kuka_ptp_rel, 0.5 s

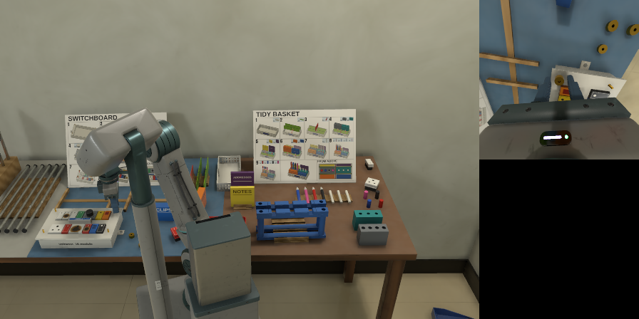R joints -30 18 2 106 -1 56 126, 457 242 72, 1 0 -100, -100 7 -1, 32. Torso joints 319. Base. Camera -884 161 1064, 81 -24 -54, -30 -95 -2

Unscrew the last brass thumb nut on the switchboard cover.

PTP_REL {A1 7.40, A2 0.16, A3 8.86, A4 0.01, A5 -3.05, A6 0.14, A7 -44.82}
GRIP(0.4)
